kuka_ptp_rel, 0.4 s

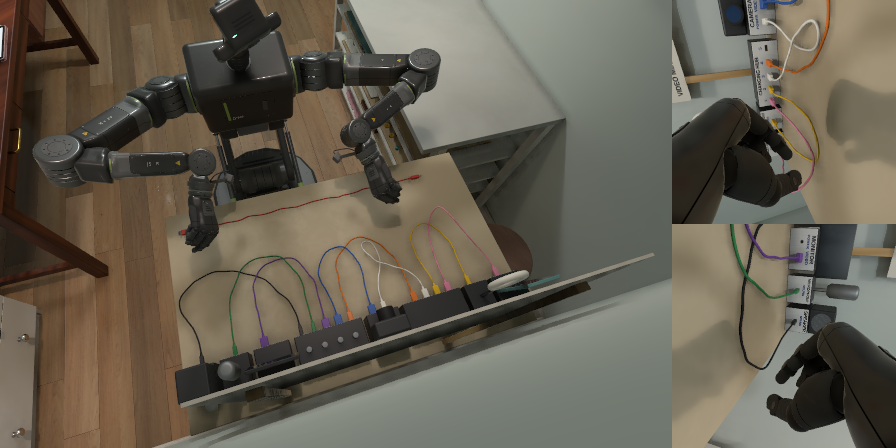R joints 124 47 -107 135 41 -99 45, 507 -241 82, 32 -70 -64, 92 40 2, 5, tips 15 33 124, 16 61 126, 7 44 74, -10 40 66, -22 39 60. L joints 129 68 -112 134 37 -85 30, 513 351 81, 29 72 -63, -93 37 0, 5, tips 15 -33 125, 16 -61 125, 6 -44 74, -10 -40 66, -22 -39 59. Torso joints 131. Base. Camera 954 -30 997, -39 18 -90, 30 95 6

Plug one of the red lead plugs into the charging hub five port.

R: PTP_REL {A1 1.87, A2 -5.94, A3 -3.52, A4 2.87, A5 8.48, A6 -12.50, A7 16.39}
L: PTP_REL {A1 1.03, A2 8.73, A3 -2.57, A4 3.44, A5 -2.39, A6 -6.78, A7 2.72}
L: GRIP(4.1)
